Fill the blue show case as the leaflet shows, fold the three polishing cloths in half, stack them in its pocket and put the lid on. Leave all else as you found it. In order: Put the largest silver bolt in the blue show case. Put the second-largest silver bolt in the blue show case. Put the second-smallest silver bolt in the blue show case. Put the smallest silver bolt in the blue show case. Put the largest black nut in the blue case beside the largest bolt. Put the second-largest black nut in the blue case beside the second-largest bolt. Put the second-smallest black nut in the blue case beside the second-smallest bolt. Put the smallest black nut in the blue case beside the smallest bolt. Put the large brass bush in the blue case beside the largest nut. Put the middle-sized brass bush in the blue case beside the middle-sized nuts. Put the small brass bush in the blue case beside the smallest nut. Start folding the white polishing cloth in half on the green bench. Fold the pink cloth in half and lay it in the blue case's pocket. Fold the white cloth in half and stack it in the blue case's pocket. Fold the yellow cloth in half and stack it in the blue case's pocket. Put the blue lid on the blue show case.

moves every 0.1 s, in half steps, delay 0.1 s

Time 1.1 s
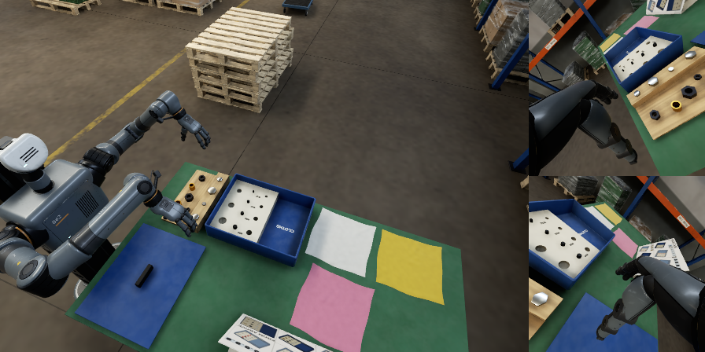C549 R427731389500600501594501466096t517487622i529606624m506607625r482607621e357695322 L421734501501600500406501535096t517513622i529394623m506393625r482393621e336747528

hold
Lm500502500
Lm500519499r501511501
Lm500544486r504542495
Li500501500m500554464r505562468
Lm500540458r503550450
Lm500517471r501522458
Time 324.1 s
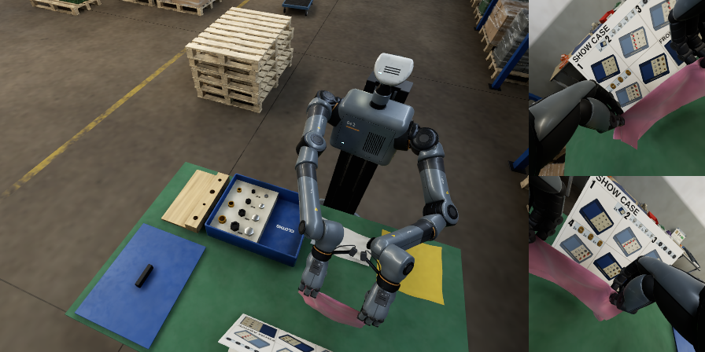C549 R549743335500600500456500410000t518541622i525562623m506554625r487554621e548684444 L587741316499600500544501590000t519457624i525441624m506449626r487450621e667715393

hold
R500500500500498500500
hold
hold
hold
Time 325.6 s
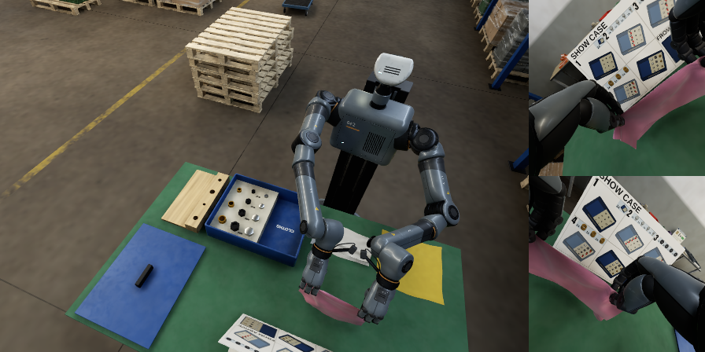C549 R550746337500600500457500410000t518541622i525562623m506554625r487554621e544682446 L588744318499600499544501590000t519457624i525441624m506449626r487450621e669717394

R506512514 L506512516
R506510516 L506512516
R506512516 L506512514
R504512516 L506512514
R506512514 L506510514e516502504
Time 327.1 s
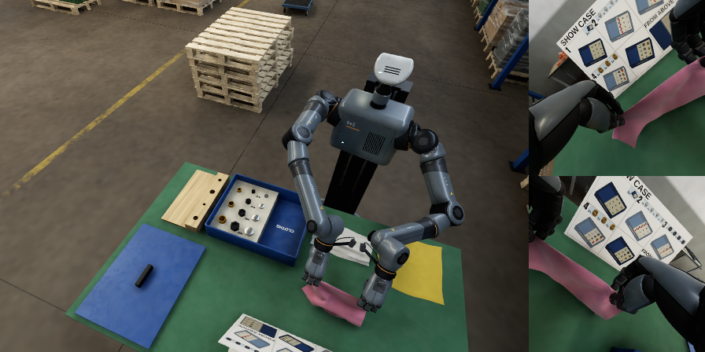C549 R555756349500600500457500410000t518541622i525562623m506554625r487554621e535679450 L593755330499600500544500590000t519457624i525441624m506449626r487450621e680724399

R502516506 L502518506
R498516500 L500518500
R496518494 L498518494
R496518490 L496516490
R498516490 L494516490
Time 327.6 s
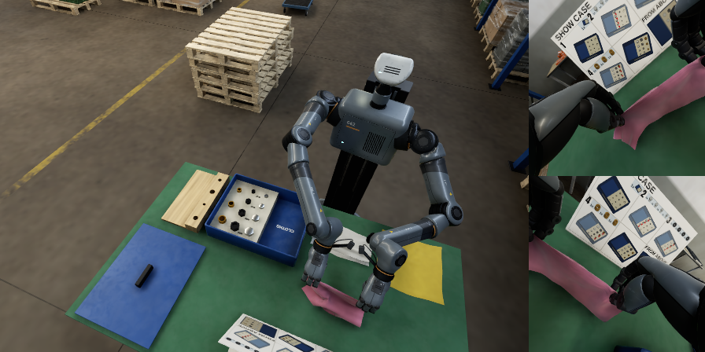C549 R554761349500600500457500410000t518541622i525562623m506554625r487554621e535681450 L593760330499600500544500590000t519457624i525441624m506449626r487450621e680726401

R496516492 L496516492
R496516492 L496516492
R496514490 L496516492
R494516490 L494516490
R496518490 L496516490
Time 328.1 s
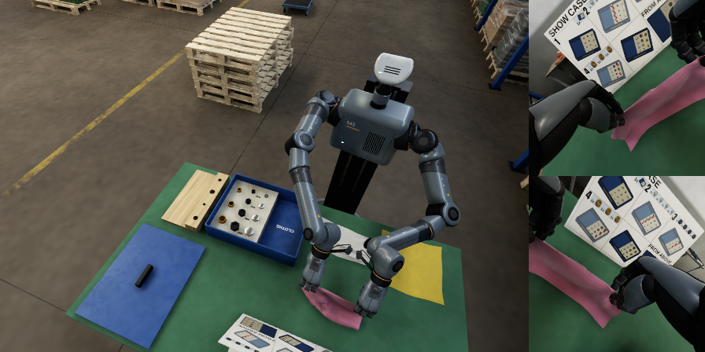C549 R553766346500600500457500410000t518541622i525562623m506554625r487554621e538686448 L592764327499600500544500590000t519457624i525441624m506449626r487450621e678727401

R494516490 L496514490
R494514490 L494514490
R496514490 L494514490
R496514488 L496514490
R496514488 L496514488
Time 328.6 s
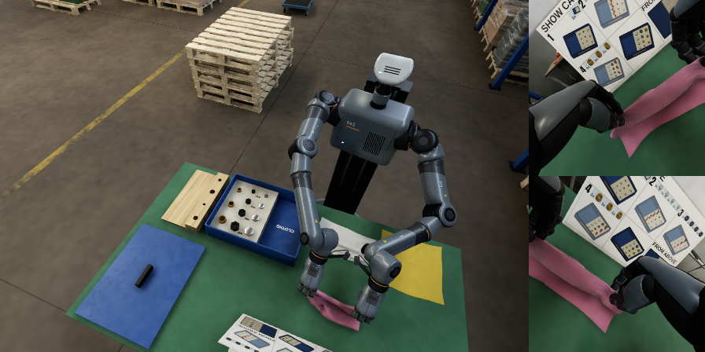C549 R552770343500600500457500410000t518541622i525562623m506554625r487554621e542691447 L590768324499600500544500590000t519457624i525441624m506449626r487450621e674727400

R494514488 L494516488
R494514488 L494516490
R494514490 L494514490
R494514490 L494512490
R496512490 L496512490
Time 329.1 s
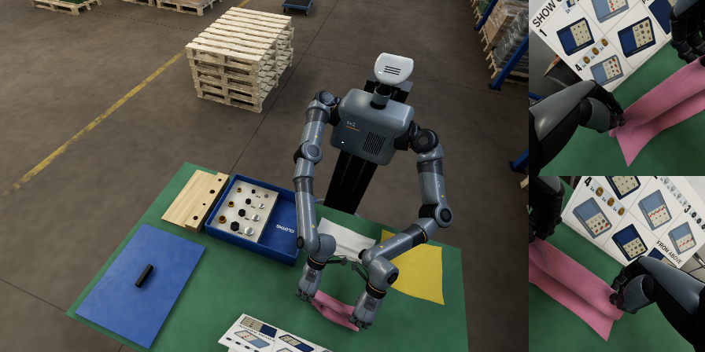C549 R550774340500600500457501410000t518541622i525562623m506554625r487554621e547697446 L589773321499600501544500590000t519457624i525441624m506449626r487450621e671728400

R498510492 L498510492
R498506496
hold
hold
L500500500
hold
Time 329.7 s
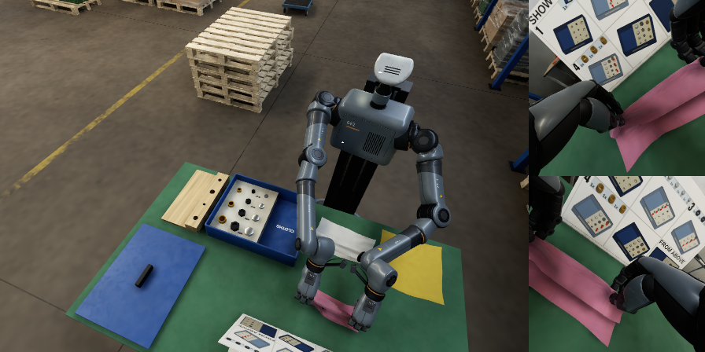C549 R550776339500600500457500410000t518541622i525562623m506554625r487554621e552701445 L588774320499600500544500590000t519457624i525441624m506449626r487450621e669728400

hold
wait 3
R500500500500500498500
hold
hold
hold
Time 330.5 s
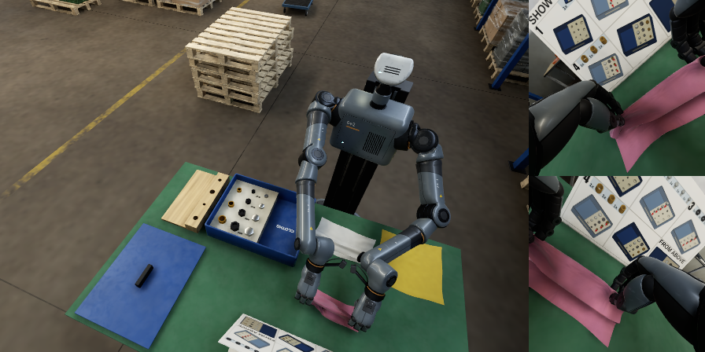C549 R550776339501600500457501410000t518541622i525562623m506554625r487554621e552701445 L588774319499600500544500590000t519457624i525441624m506449626r487450621e669728400

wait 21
Rt500502499i500499500m500499499r500502500 Lt499495497i500501500m500502498r500497500
Rt499493501i500503501m500506500r499508500 Lt498507499i500496500m500493499r499489500
Rt499486501i501506501m500512500r499509500 Lt498516500i501492501m500488498r499485500
Rt499485501m500512500r499509500 Lt498518501i501492501m500486499r499490500
Rm500508500r499507500 Lm500489501r499491500
Lm500494501
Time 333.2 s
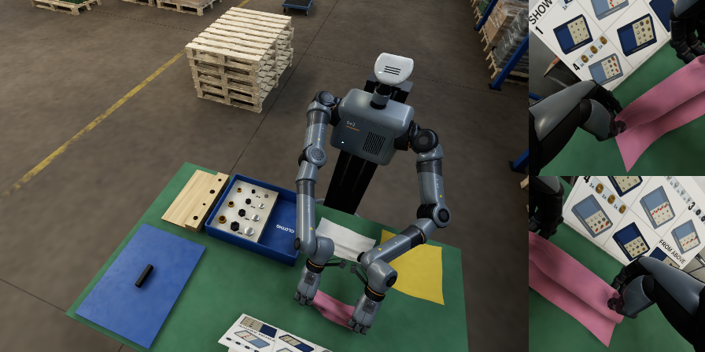C549 R550776339501600500457501410020t517530623i525567625m506565625r486564621e552701445 L588774319499600500544500590017t517469624i525434624m506438624r486437621e669728400

hold
hold
hold
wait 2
R500490502 L500492502
R502482504 L500482504
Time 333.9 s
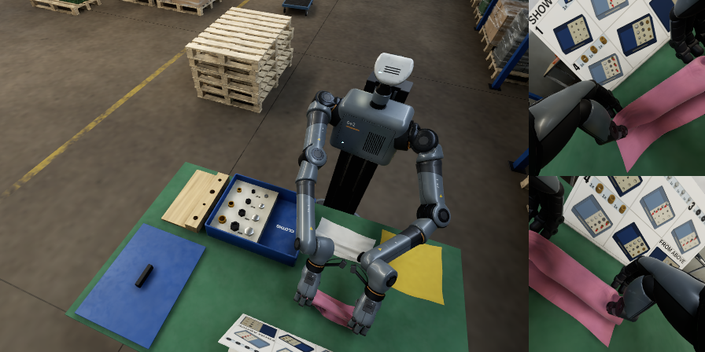C549 R550776339501600500457501410026t516525623i525568625m506568625r486568621e552701445 L588774319499600500544500590027t517475624i525432625m506432625r486432621e669728400

R504478510 L504478508
R506478518502500500500 L506478514502502498500
R508486524506500498500 L510488522504502498500
R512496528506500498500 L510496528506500498500
R512502530506500498500 L512502528506500498500
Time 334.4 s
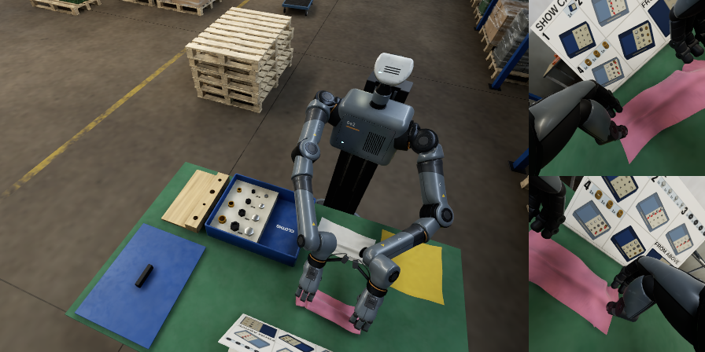C549 R551771342501600502457502410026t516525623i525568625m506568625r486568621e544694446 L589770323500600501545499589027t517475624i525432625m506432625r486432621e672727400

R512502528506500496500 L510502526506500498500e520498502
R512502528506500496500 L510504528506500496500
R512502528506500498500 L510502528506500496500
R510504528506500498500 L512506526
R510510526504500498500 L510510524504500498500
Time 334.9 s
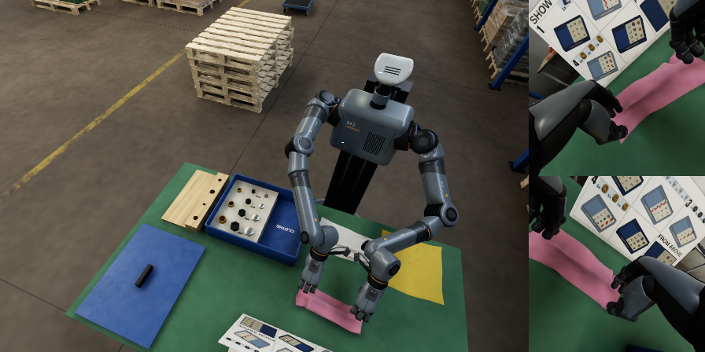C549 R555772350504600507457508410026t516525623i525568625m506568625r486568621e538690448 L593770330503600507544493589027t517475624i525432625m506432625r486432621e677728401

R510518520504500498500 L508518520
R506522514 L504524514
R504522510 L502522508502500500500
R502518506 L502516504
hold
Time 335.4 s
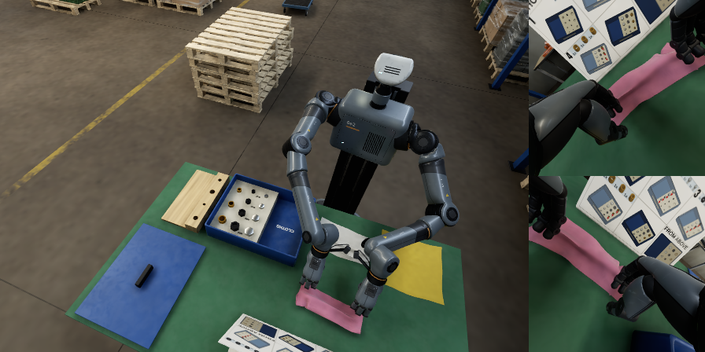C549 R557777355505599510457511410026t516525623i525568625m506568625r486568621e536690449 L594775335503600509544490589027t517475624i525432625m506432625r486432621e679730403

R500502500 L500502502
R500500500
hold
L500500500
R496500502 L506502498
R490500506 L514502496
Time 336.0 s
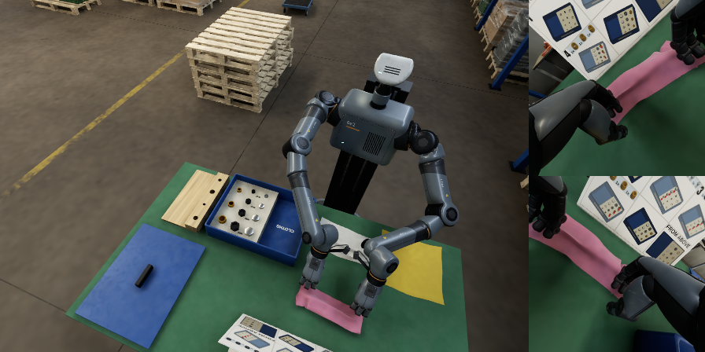C549 R557778355505599510457511410026t516525623i525568625m506568625r486568621e536691449 L595776335503600509544490589027t517475624i525432625m506432625r486432621e680730404

R486502508500502500500 L518500496
R486502506 L518500496
R486502506 L520500496
R486502508 L520502496
R486502508 L520502496
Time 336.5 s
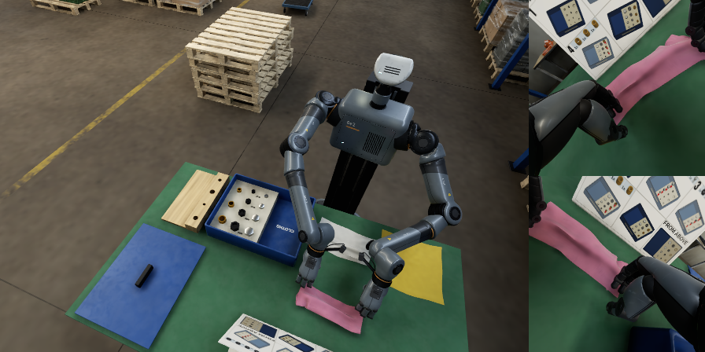C549 R553779357505599510456511411026t516525623i525568625m506568625r486568621e534690451 L600777334503600509544490589027t517475624i525432625m506432625r486432621e683730404

R486504506 L518502496
R490508504 L516506496
R494510502 L512510496
R498512502 L508512498
R500510502 L504512500
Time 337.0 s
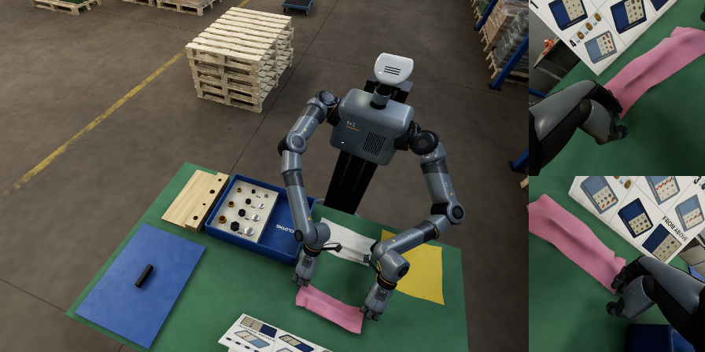C549 R550781358505599510456511411026t516525623i525568625m506568625r486568621e532691452 L604779333503600509544490589027t517475624i525432625m506432625r486432621e686730405

R500506500 L500508500
hold
hold
L500500502
hold
L500502500
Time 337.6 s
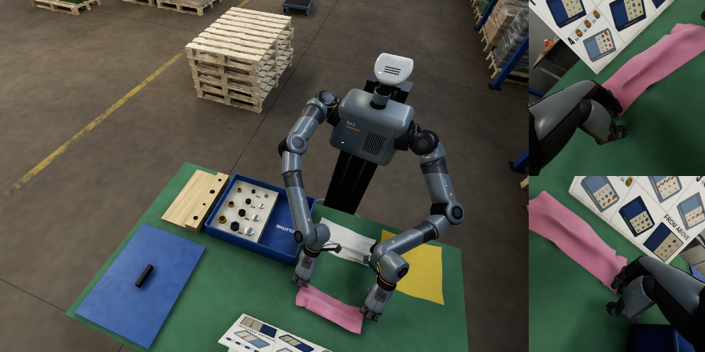C549 R550782358505599510456511411026t516525623i525568625m506568625r486568621e532692452 L604780333503600509544490589027t517475624i525432625m506432625r486432621e686731406

R500502502 L500504500
R500504502 L500504502
R500506500 L500504502
L500506502
R500504502
